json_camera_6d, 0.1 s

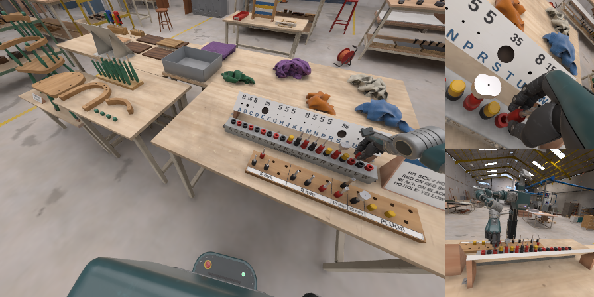R 540 25 615, 1 61 79, 46 -71 54, 10, tips 15 31 124, 25 56 126, 5 58 125, -10 43 56, -22 42 51. Base. Camera 613, 0 -61 -79
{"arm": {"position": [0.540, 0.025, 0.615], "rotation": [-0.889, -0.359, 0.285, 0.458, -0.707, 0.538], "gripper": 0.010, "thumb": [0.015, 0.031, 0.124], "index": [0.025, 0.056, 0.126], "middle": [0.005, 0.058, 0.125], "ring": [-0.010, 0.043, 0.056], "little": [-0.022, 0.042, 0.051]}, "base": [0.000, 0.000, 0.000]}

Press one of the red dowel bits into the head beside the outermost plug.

{"arm": {"position": [0.541, 0.025, 0.615], "rotation": [-0.888, -0.359, 0.286, 0.459, -0.707, 0.538], "gripper": 0.000, "thumb": [0.018, 0.054, 0.116], "index": [0.022, 0.044, 0.121], "middle": [0.005, 0.048, 0.120], "ring": [-0.010, 0.043, 0.056], "little": [-0.021, 0.041, 0.052]}, "base": [0.000, 0.000, 0.000]}
